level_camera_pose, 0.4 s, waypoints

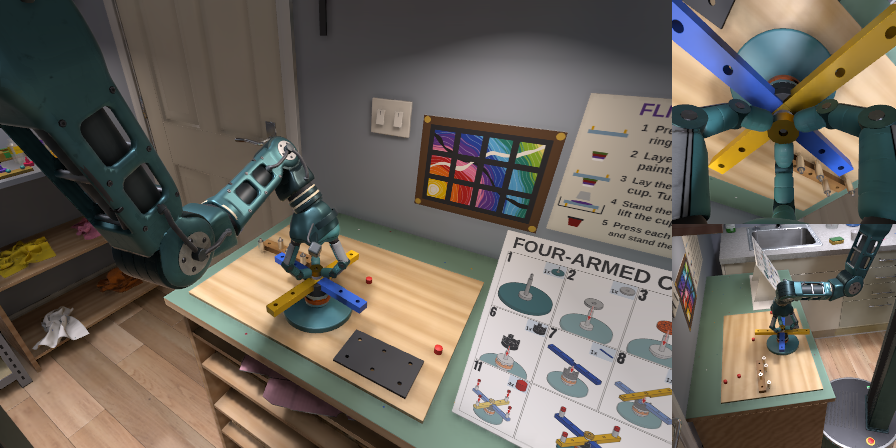R -45 446 572, 0 100 0, -90 0 43, 23, tips 0 -20 136, 16 9 136, -17 10 136. Base. Camera 547, -1 50 87, 100 1 0
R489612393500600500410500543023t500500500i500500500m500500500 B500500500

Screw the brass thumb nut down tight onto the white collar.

R489611393500600500432500573008t500504498i494496496m508496495
